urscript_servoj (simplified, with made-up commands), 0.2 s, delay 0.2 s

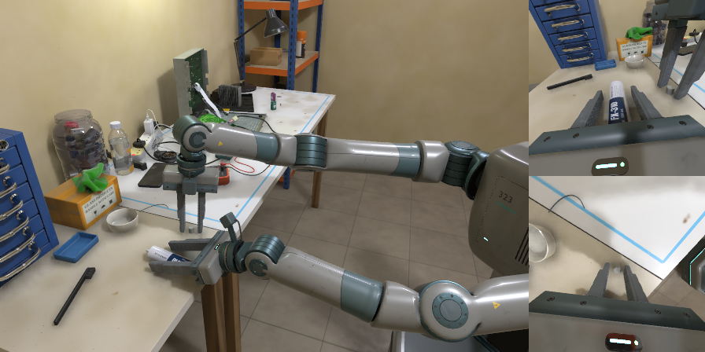R joints 92 28 -58 40 -117 107 -61, 805 -410 17, 9 -2 -100, -92 38 -9, 34. L joints 76 -18 -55 36 -133 27 3, 889 -323 18, 68 -68 -29, -71 -71 0, 66. Torso joints 368. Camera 956 366 586, -37 -80 -48, -91 42 1
right: servoj([1.6082, 0.4908, -1.0100, 0.7031, -2.0444, 1.8713, -1.0588])
right: rq_move(188)
left: servoj([1.3320, -0.3227, -0.9588, 0.6237, -2.3167, 0.4708, 0.0454])
left: rq_move(124)
set_torso([0.368])

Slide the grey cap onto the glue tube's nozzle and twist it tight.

right: servoj([1.6079, 0.4908, -1.0099, 0.7018, -2.0438, 1.8716, -1.0597])
right: rq_move(196)
left: servoj([1.3307, -0.3214, -0.9597, 0.6299, -2.3243, 0.4751, 0.0535])
left: rq_move(132)
